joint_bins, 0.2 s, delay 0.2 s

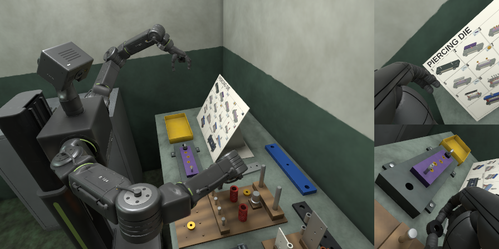R joints 100 54 -109 87 132 -65 -74, 512 -217 58, 0 0 -100, -9 100 0, 9, tips 15 24 90, 15 53 92, 5 37 53, -8 35 48, -18 35 43. L joints 151 62 -121 98 -81 79 -148, 500 328 334, 0 0 -100, -100 0 0, 65, tips 13 0 104, 20 -78 105, 5 -78 105, -8 -34 56, -18 -33 50. Torso joints 609. Base. Camera 357 -743 680, 11 83 -54, 98 -19 -9

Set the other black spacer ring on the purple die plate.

138 133 120 152 106 151 176 0 128 128 128 128 128 128 128 128 128 128 128 128 128 128 128 128 128 128 128 128 128 128 206 128 128 128 128 128 128 128 128 128 128 128 128 128 128 128 128 128 128 128
